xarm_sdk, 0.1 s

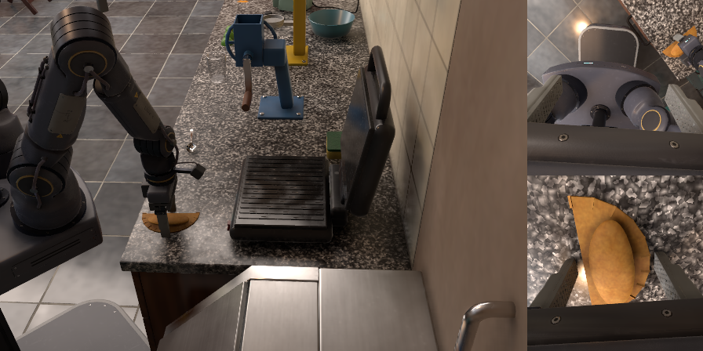R 273 -295 12, 0 0 -100, -66 -75 0, 81. L 307 -35 464, 0 0 -100, 0 -100 0, 110. Camera -171 -1198 844, 51 63 -59, 76 -65 -3
right.set_servo_cartesian([272.8, -295.2, 12.1, -180.0, 0.2, -41.5])
right.set_gripper_position(628)
left.set_servo_cartesian([307.5, -34.9, 463.5, -179.9, 0.1, 0.1])
left.set_gripper_position(850)

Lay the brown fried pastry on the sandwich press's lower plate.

right.set_servo_cartesian([272.6, -295.0, 10.3, -180.1, 0.3, -41.5])
right.set_gripper_position(605)
left.set_servo_cartesian([307.3, -34.8, 463.4, -180.0, 0.0, 0.1])
